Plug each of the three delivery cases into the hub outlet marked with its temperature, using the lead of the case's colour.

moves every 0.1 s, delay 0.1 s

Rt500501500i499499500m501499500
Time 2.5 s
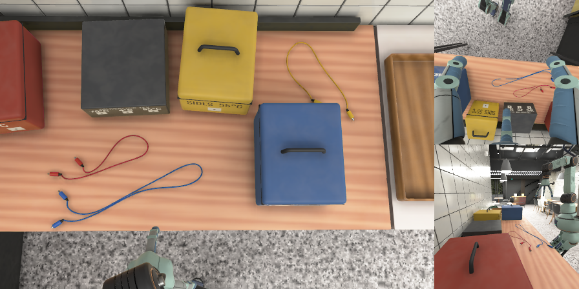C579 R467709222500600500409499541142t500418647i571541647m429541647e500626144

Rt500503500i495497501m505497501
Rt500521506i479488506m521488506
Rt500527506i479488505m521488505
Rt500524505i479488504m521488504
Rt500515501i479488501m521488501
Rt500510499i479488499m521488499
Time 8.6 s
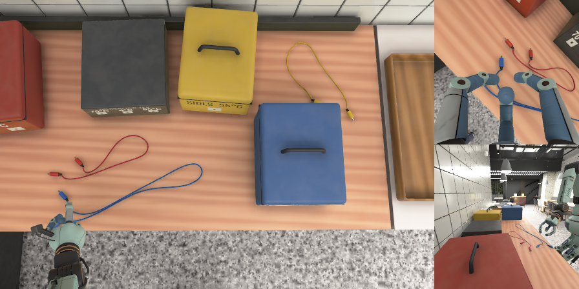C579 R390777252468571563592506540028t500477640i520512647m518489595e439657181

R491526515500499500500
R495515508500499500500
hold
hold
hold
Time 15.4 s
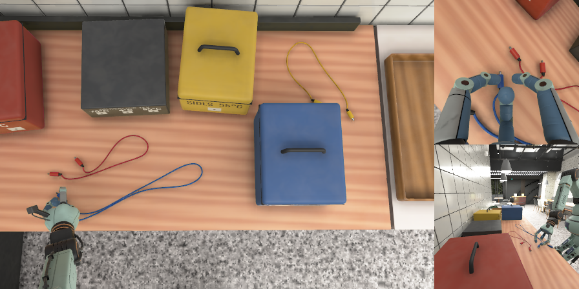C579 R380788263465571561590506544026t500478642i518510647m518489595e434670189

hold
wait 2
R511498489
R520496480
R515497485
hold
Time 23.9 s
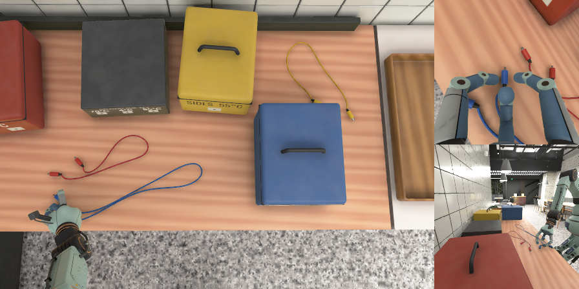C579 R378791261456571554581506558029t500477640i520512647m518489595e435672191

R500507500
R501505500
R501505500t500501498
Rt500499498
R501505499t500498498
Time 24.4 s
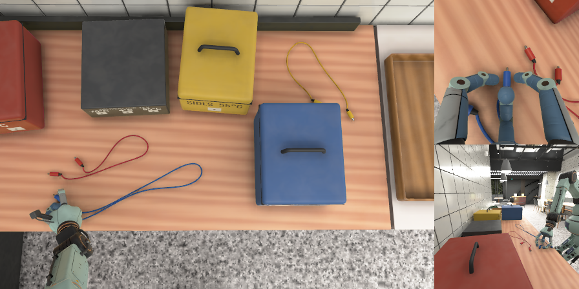C579 R378794261455571555581507558029t500477639i520512647m518489595e434675192

Rt500499498
Rt500501497
Rt500501499i492495500
Rt500505501i489493496
Rt500508506i488493496
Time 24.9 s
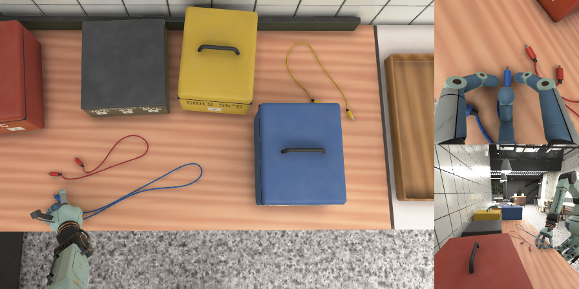C579 R378795261455571555581507558028t500477635i519511647m518489595e434675193

Rt500507505i487493494
Ri488494494
Ri488492493
hold
Ri490492493
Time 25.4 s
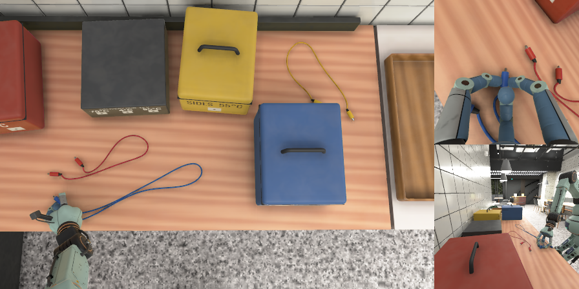C579 R378794261455571555581507558015t500483639i507506644m518489595e434675192

Rt500502501i491492494
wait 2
R500505501
R500504501
Ri492492494
Rt500503500
hold
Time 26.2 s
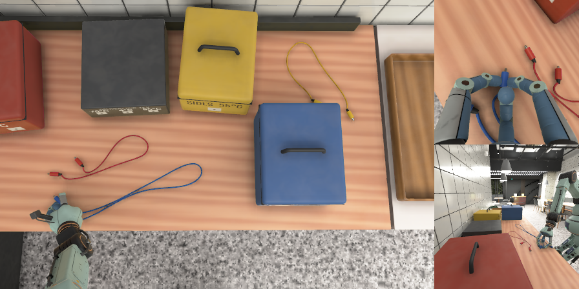C579 R378794261455571555581507558015t500482640i506505644m518489595e435675192

Ri493492494
Rt500512499i488492492
Rt500513499i488491491
Ri488490491
R501505501i489486490
hold
Ri491485490
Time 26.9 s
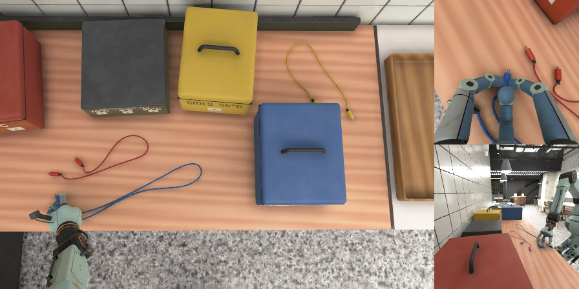C579 R378793261455570555581507558013t500486642i505508644m518489595e435674192

hold
Ri491485491
hold
hold
R501500501
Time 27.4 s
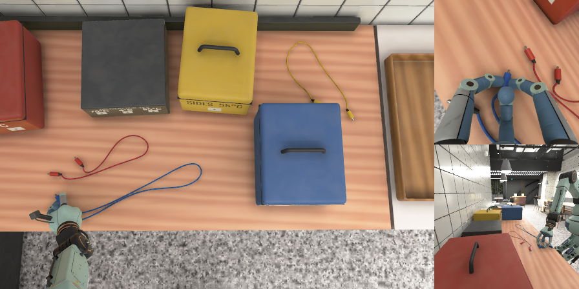C579 R378793261455570555581507558013t500486642i505508644m518489595e435674192

R501495501
R500488501
R500483500t500511496
R500488499t500512497
R500495500
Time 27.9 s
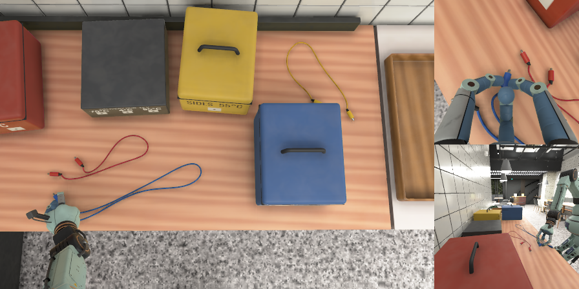C579 R378788261455571555581506558013t500486643i505508644m518489595e436671190

Rt500512496
Rt500507498
hold
Rt500489501i511505504
Rt500489501
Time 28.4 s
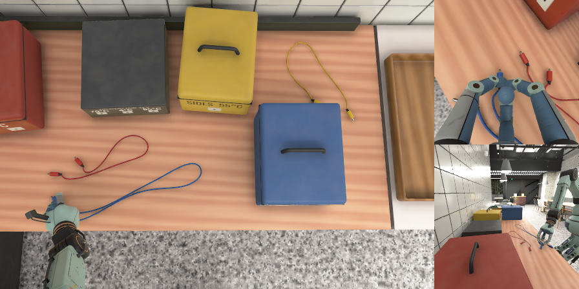C579 R378788261456571555581506558005t500492644i501503641m518489595e436670190

Rt500489501i511505504
Rt500489500i511506503
Rt500489500i510505503
Rt500492499
Rt500498498i504502501
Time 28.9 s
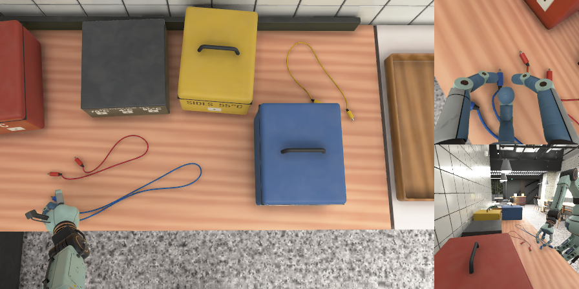C579 R378788261456571555581506558029t500473645i517510646m518489595e436670190

Rt500501498
Rt500503498
Rt500503498
Rt500503498
Rt500502498
hold
R507498495t500501499
R518495487
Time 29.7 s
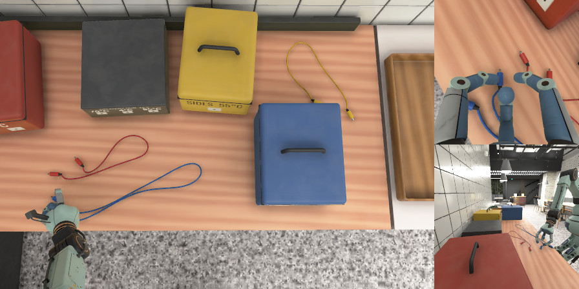C579 R378788261456571555581506558029t500476640i520512647m518489595e436670190

R520494486
R511497492
hold
hold
hold
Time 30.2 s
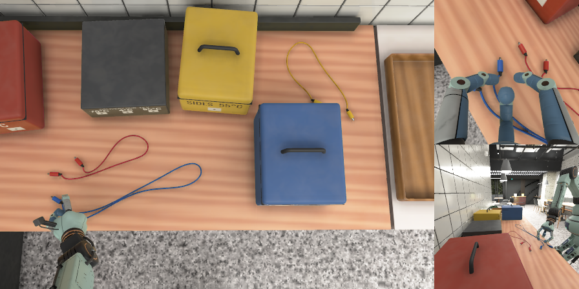C579 R384786257456571555581506558029t500477640i520512647m518489595e439666188

R486507506500497500500
R475514511500494500500
R480516509500495500500
R491514504
R498510501
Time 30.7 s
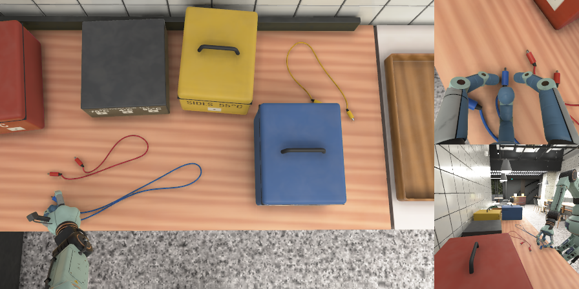C579 R377792260452571552578506563029t500477640i520512647m518489595e436672191

R500508500
R500506500
R500505500t500501499
Rt500500498
Rt500499498
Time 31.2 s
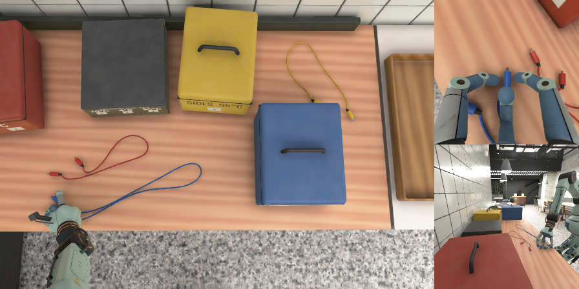C579 R376794260452570552577507563028t500477638i520512647m518489595e435675193

Rt500498498
Rt500499498
Rt500500499i492495500
Rt500506501i488493496
Rt500507507i488493496
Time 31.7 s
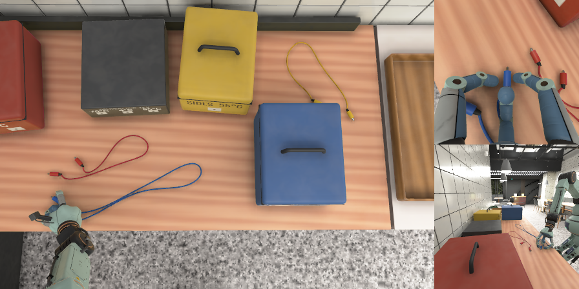C579 R376795260452571552578507563026t500476635i517510647m518489595e435675193

Rt500506506i487493494
Ri488493494
Ri488492492
hold
Ri491492493
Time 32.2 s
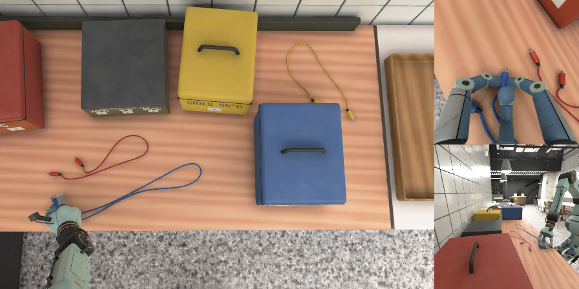C579 R377794260452570552577507563015t500482640i506505643m518489595e435675193

Ri492492494
Ri493492495
hold
Rt500502501i494492495
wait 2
R500505500i495492495
R500504500
hold
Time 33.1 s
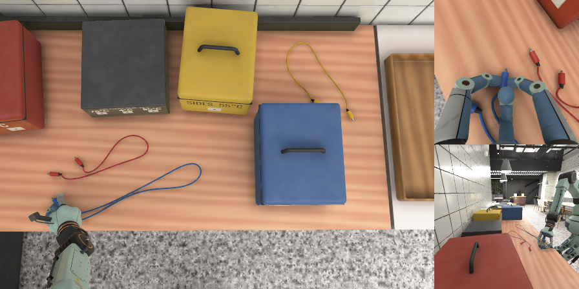C579 R377794260452570552577507563015t500482640i506505643m518489595e435675193

R500504501
Ri495492496
Ri496492496
Rt500512498i488491492
Rt500514498i488490491
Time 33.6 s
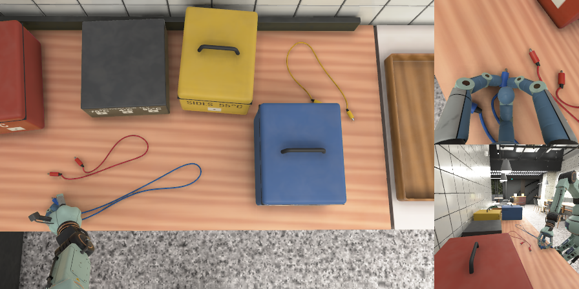C579 R377794260452571552577507563015t500482641i506505643m518489595e435675193

hold
Ri490487490
R501505501i491485490
hold
hold
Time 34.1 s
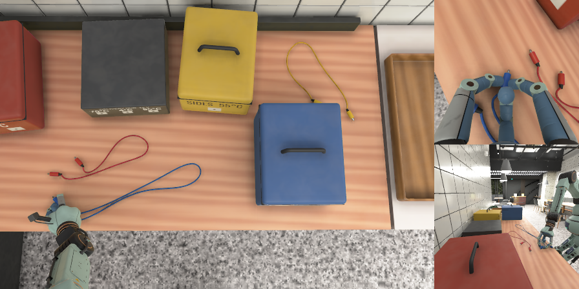C579 R376793260452570552577507563013t500486642i504508643m518489595e435674192

Ri491485491
Ri492485491
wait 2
R501500501
R501495501
R500487501
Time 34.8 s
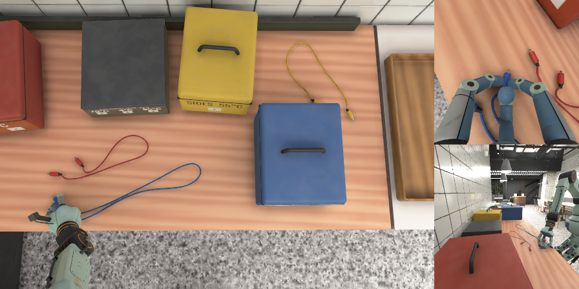C579 R377793260452571552577507563013t500486643i504508644m518489595e435674192

R500483500t500511496
R500489499t500512496
R500496500t500513496
hold
Ri491484490
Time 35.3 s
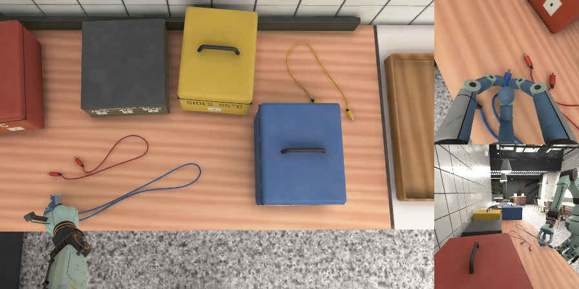C579 R377788260452571552577506563013t500487645i505509644m518489595e436670190

Ri490483489
R505496505500504500500
R515488515501510499500
R527485526502515498500
R536487535501519498500
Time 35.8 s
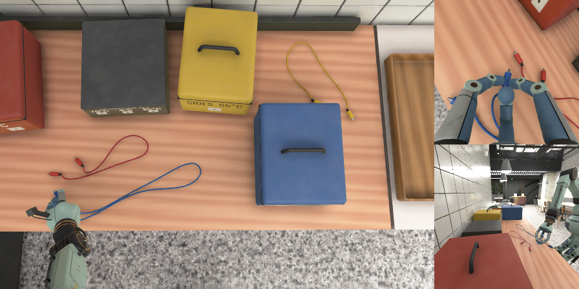C579 R381784265458571557583505555013t500487645i505509644m518489595e437669190

R540491539500520499500
R543493542500520499500
R543495541499519499500
R543495540499518500500
R544494539500516500500
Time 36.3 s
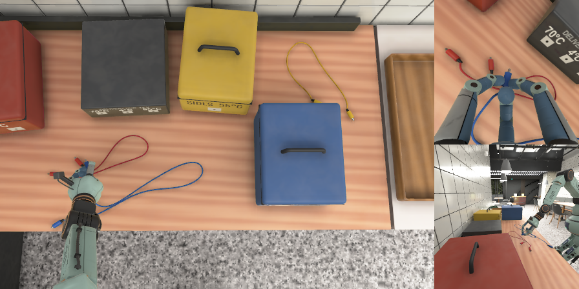C579 R404780287482572567597504522013t500487645i505509644m518489595e443670193

R545495539500514500500
R542496537499512500500
R538497535499510501500
R530500531500507501500
R520504529500504501500
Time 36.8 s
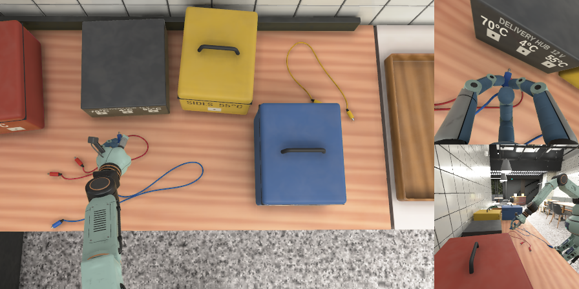C579 R427778307496573568600506499013t500487645i505509644m518489595e451677199

R511505522
R504503510501501500500
hold
hold
hold
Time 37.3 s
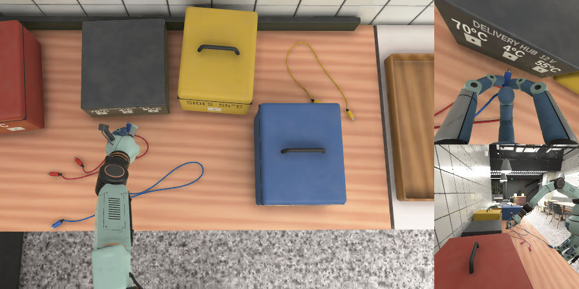C579 R431779314498572569600506497013t500487645i505509644m518489595e453684203

hold
hold
hold
R497504505499502500500
R495509510497504500500
R495509511
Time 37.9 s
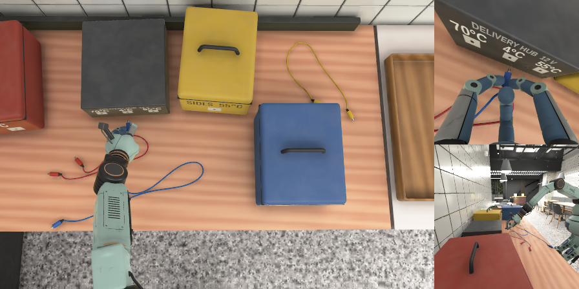C579 R430781316499573568600506495013t500487645i505509644m518489595e452685203

R497505509
R499502505
hold
hold
hold
hold
